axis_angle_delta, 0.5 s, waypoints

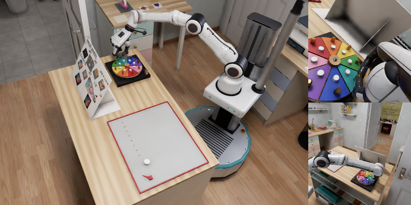R 374 -689 64, 7 -1 -100, 98 -17 7, 0, tips 24 50 154, 26 78 157, 9 64 89, -14 61 79, -31 59 72. Base. Camera 1360 394 1267, -52 -40 -75, -65 75 5

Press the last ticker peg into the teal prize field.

position: 0.0 0.0 0.1; rotation: -0.93 0.18 -0.33 0.3; thumb: 0.1 0.5 -0.2; index: 0.1 -0.5 -0.3; middle: 0.0 0.0 -0.1; ring: 0.0 0.0 0.0; little: 0.1 0.0 0.0
base: 0.0 0.0 0.0
